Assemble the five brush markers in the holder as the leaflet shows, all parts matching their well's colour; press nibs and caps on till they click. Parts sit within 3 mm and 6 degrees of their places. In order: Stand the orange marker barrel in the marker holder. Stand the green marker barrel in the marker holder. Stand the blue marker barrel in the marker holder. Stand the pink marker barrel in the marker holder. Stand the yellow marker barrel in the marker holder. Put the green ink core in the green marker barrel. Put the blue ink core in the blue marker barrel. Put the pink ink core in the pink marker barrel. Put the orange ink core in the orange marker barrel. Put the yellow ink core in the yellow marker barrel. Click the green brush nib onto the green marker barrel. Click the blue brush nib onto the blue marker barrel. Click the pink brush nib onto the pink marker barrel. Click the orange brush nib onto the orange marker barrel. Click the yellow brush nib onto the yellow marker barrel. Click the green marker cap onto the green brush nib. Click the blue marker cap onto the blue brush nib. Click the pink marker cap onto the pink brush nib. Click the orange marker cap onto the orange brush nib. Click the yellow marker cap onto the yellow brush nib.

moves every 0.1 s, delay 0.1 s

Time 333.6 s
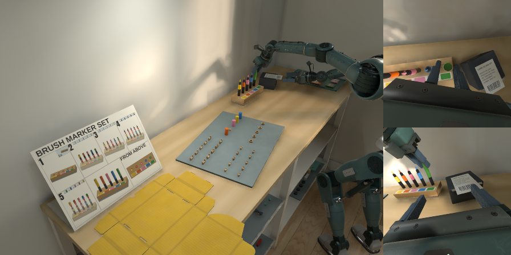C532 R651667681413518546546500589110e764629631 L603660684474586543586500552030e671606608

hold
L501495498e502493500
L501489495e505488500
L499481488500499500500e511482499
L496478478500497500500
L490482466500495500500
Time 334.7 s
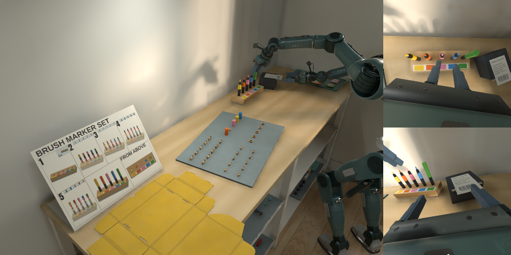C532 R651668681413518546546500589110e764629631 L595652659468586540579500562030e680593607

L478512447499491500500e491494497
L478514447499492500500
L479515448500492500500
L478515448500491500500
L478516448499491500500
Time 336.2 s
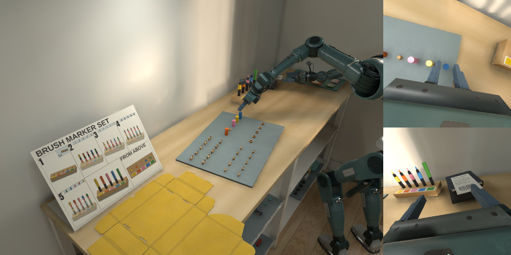C532 R651668681413518546546500589110e764629631 L566677589456586525550500587030e653596599

hold
hold
L500506501
L500513501499499500500
L500520500
L500522500
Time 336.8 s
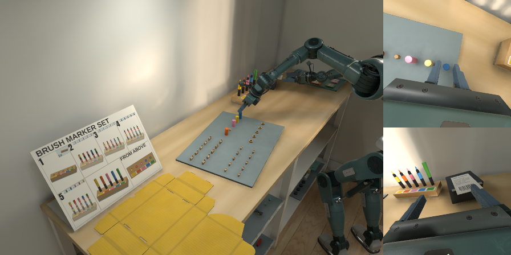C532 R651668681413518546546500589110e764629631 L566681590456587524549501587030e652598600

L500518500
L500511500
hold
hold
hold
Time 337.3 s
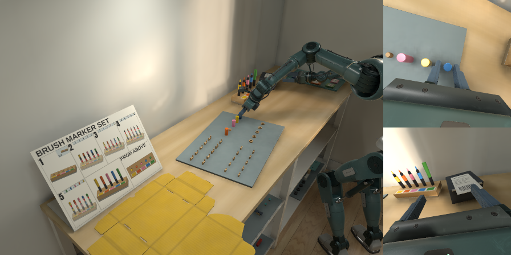C532 R651667681413518546546500589110e764629631 L566687590456587524549501587030e651603600

L500500500500500500470
hold
hold
hold
hold
hold
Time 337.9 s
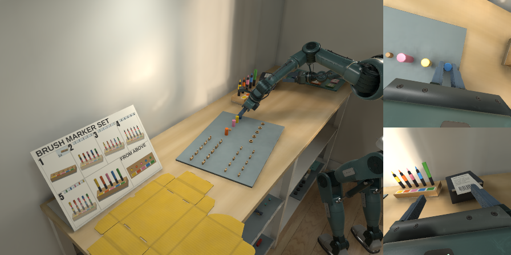C532 R651667681413518546546500589110e764629631 L566687590456587524549501587017e651603600

L500498500
L500495500
L500490500
L500483500
L500479500
L500479500
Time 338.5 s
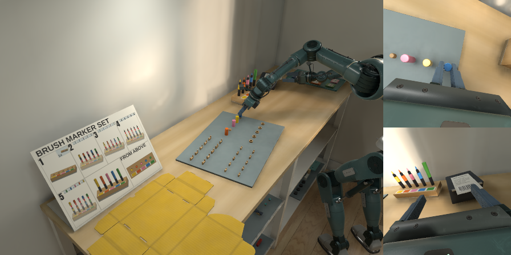C532 R651668681413518546546500589110e764629631 L566683590456587524549501587017e652601600

L500485501
L500493500
hold
hold
L502495506500501500500
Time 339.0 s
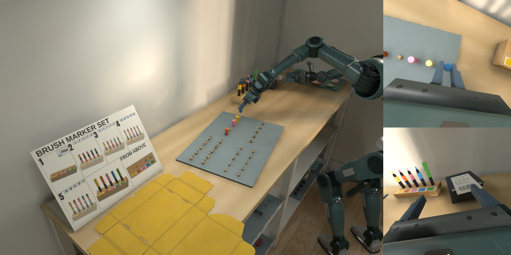C532 R651668681413518546546500589110e764629631 L566677590456587524549501587017e653597600

L505489514500503500500
L509481526500505500500e513487503
L512477536500506500500
L515475544500507500500
L516476548500508500500
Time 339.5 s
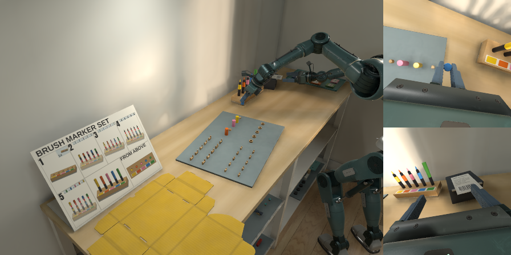C532 R651667681413518546546500589110e764629631 L569670600458587527554501584017e659592602

L517478550500509500500
L517479550501509500500
L517480551501509500500e516495503
L517480551500509500500e513496502
L517481551500509500500
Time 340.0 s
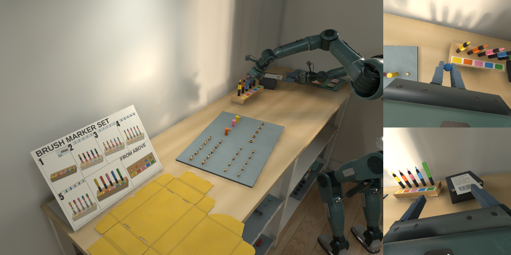C532 R651667681413518546546500589110e764629631 L580657629463586534568500573017e671589605

L518482552501510500500
L518484552501510500500
L518485552500509500500
L518488552500509500500e495506502
L517491551501509500500e492507501
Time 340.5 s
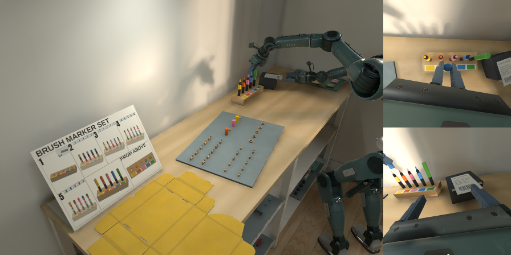C532 R651667681413518546546500589110e764629631 L589648656469587540580501561017e675591606

L514498544501508500500e490512501
L512506534501506500500e489513502
L507509521501504500500
L503508510
L501505503
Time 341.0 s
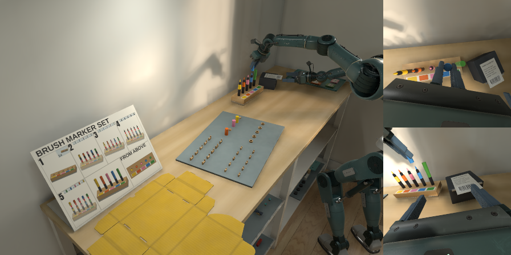C532 R651668681413518546546500589110e764629631 L596649675474586544586500551017e671596607

hold
hold
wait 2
L499504500
L499508500
L499514500
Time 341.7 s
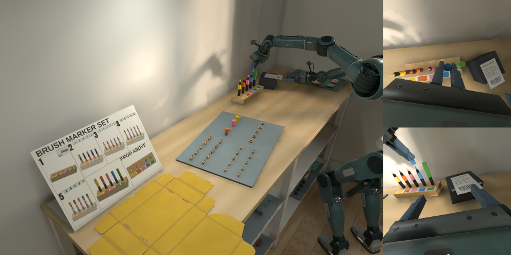C532 R651667681413518546546500589110e764629631 L596651675474586544586500551017e670598607

L499518500
L500518500
L500516500
L500512501
L500510500
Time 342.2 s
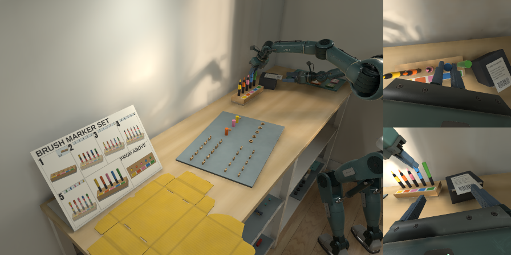C532 R651668681413518546546500589110e764629631 L596659675474586544586500551017e670602608

L500509500
L501511500
L500512500
L500510500
L499506500
L500501500
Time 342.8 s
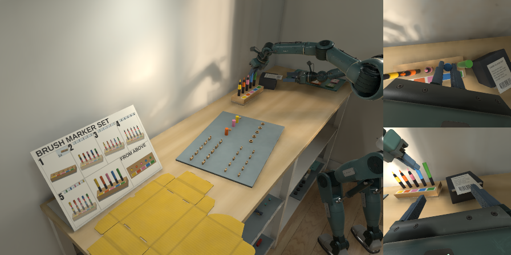C532 R651667681413517546546500589110e764629630 L596660675473585545586500551017e670603608

L500498500
L500495500
hold
hold
hold
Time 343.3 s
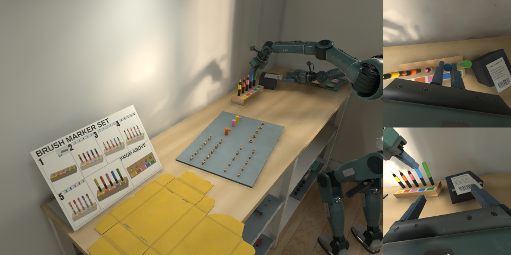C532 R651667681413518546546500589110e764629631 L596659675474586544586500551017e670603608

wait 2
L500502500
L500503500
L500504500e498499500
L500503500500500500514
L500501500500500500513
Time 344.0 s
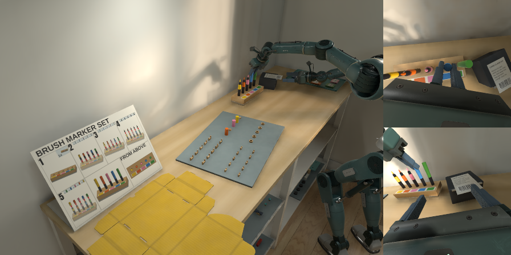C532 R651668681413518546546500589110e764629631 L596660675474586544586500551018e670603608

hold
hold
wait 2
L500495499
L501488496
L499481488500499500500
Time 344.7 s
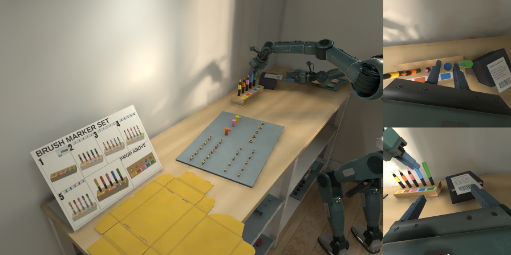C532 R651668681413518546546500589110e764629631 L596659675474586544586500551030e670602608

L496478478500498500500
L490482466500496500500
L485489456499494500500e506479496
L482497450499493499500
L480503448500492499500
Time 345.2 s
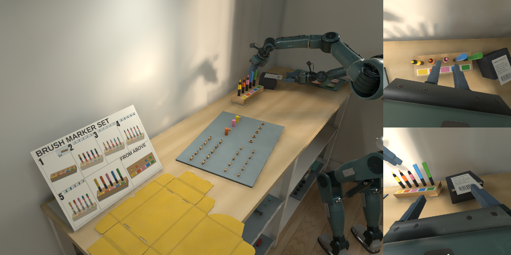C532 R651667681413517546546500589110e764629631 L592651661471586542583500556030e675593607

L479507447500492500500
L478508447499493500500
L478509447499493500500e486492494
L478511447500492500500e483493493
L479512447500492500500e481496493
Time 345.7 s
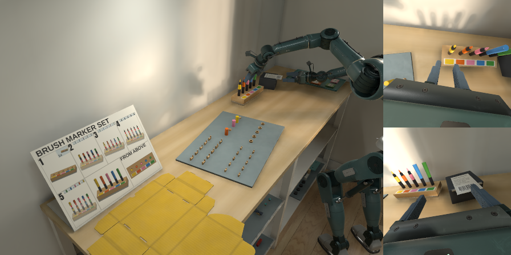C532 R651667681413518546546500589110e764629631 L579655630466586537573500568030e671588604

L479513448499492500500e479499492
L479513448499492500500
L479515448500493500500
L479515448500493500500
L479516448500492500500
